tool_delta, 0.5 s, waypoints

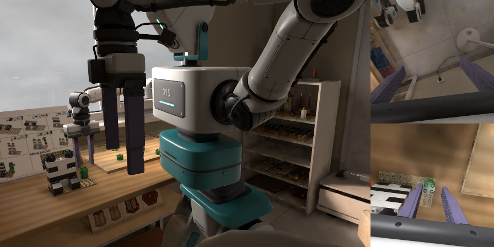R -412 396 1036, 0 100 0, 73 0 68, 44. L -109 151 442, 0 100 0, 49 0 -87, 128. Base. Camera 467, 0 22 98, 100 0 0

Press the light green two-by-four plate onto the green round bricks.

R543594473500500497500 L500500500
